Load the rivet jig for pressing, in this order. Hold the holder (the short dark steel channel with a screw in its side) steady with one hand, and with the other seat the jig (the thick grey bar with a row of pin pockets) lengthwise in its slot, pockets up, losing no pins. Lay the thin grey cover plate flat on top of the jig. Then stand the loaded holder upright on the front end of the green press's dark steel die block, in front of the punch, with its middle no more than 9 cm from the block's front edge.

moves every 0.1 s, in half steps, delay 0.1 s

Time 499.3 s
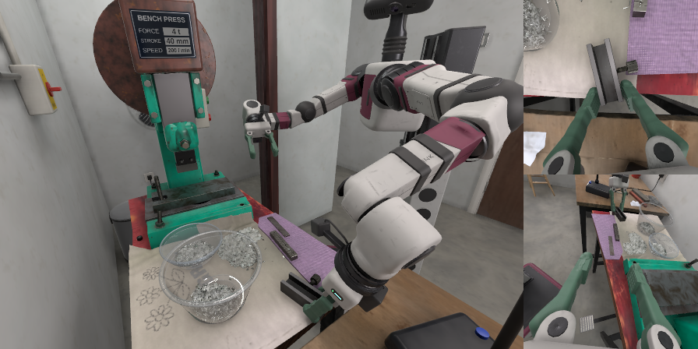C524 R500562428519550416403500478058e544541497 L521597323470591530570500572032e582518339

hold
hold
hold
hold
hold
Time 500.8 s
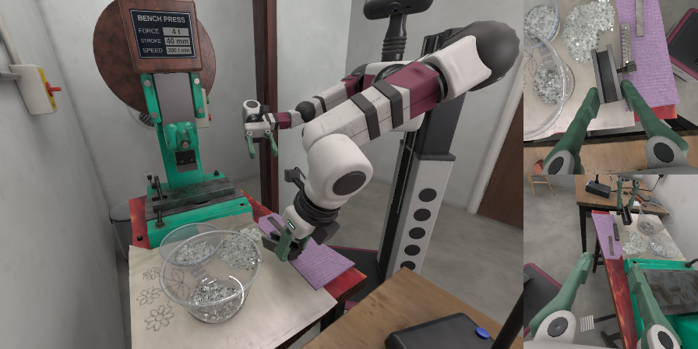C524 R500562428519550416402500478058e544541498 L508581347477591534583500556033e573499342

L476468600501520502500
L483468599504520502500
L488466601504520502500
L495466600503520500500
L500466601503518500500
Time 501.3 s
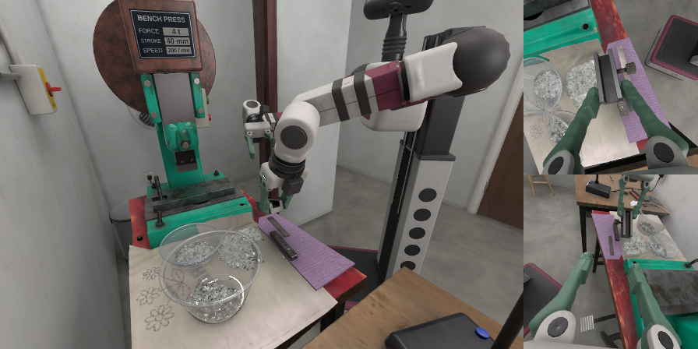C524 R500562428519550416403500478058e544541497 L504572374484591538592500539033e571506342

L503466601504518502500
L507466600504518502500
L509468599503514500500
L505474594501512502500
L497484581
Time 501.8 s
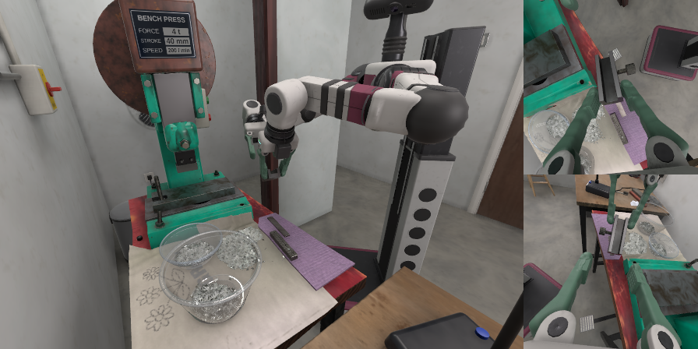C524 R500562428519550416403500478058e544541497 L505563401490591540597500524032e560528346

L490494563
L490498547
L496498532
L498498517
hold
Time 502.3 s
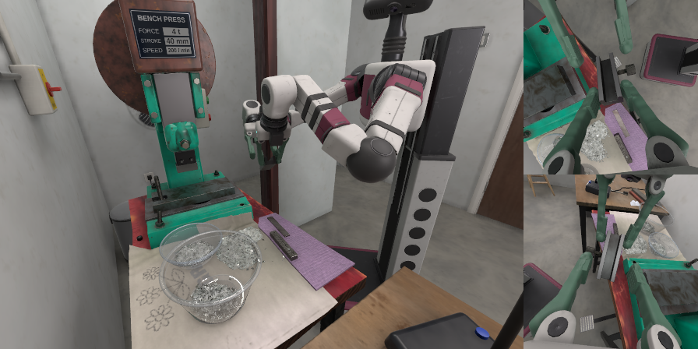C524 R500562428519550416402500478058e544541498 L503563415490591541597500523032e550544358

hold
hold
hold
hold
hold
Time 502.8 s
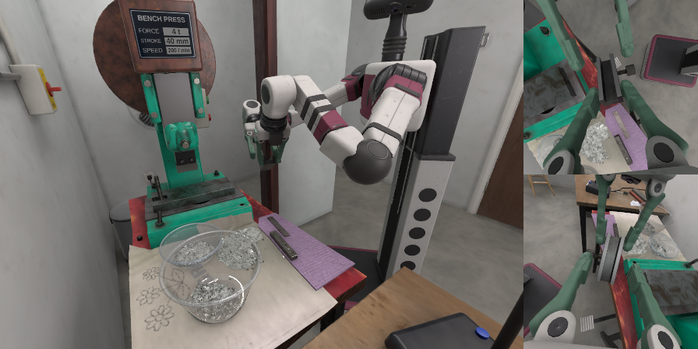C524 R500562428519550416403500478058e544541497 L503563415490591541597500523032e550544358

hold
hold
hold
hold
hold
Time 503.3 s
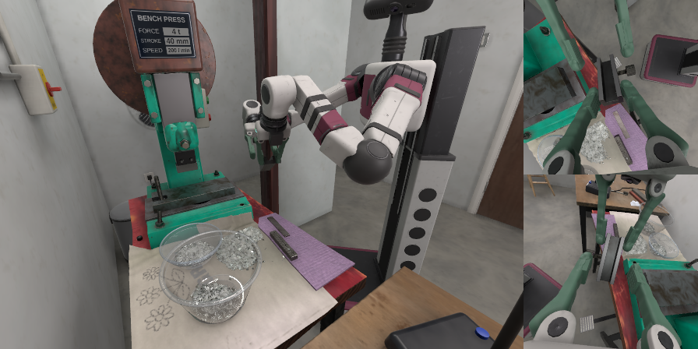C524 R500562428519550416403500478058e544541497 L503563415490591541597500523032e550544358

hold
hold
hold
hold
hold
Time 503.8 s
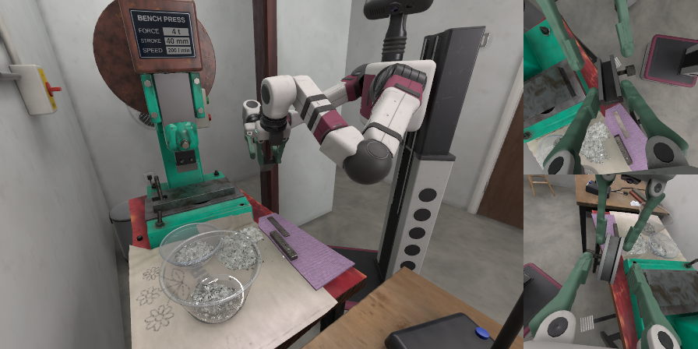C524 R500562428519550416403500478058e544541497 L503563415490591541597500523032e550544358

hold
hold
hold
hold
hold
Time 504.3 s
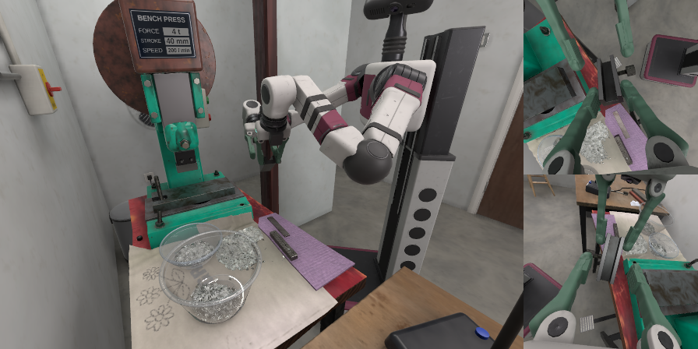C524 R500562428519550416403500478058e544541497 L503563415490591541597500523032e550544358

L501496502502500499500
hold
hold
hold
hold
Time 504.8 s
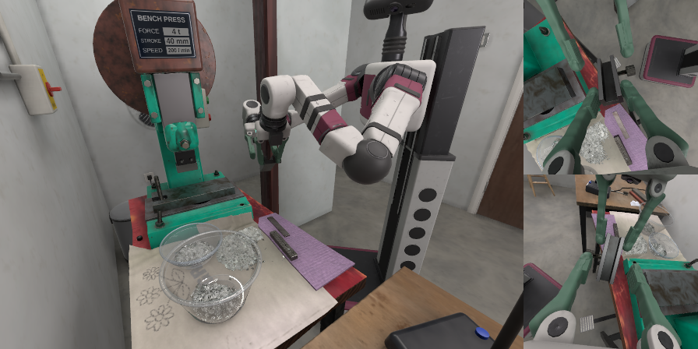C524 R500562428519550416403500478058e544541497 L503563415491591541597500523032e550544358

hold
hold
hold
hold
hold
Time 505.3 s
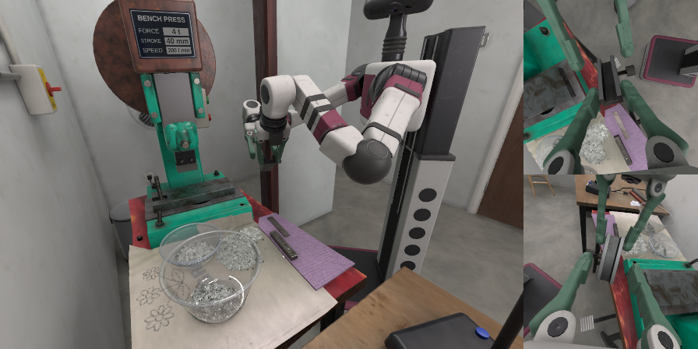C524 R500562428519550416403500478058e544541497 L503563415491591541597500523032e550544358

hold
hold
hold
hold
hold
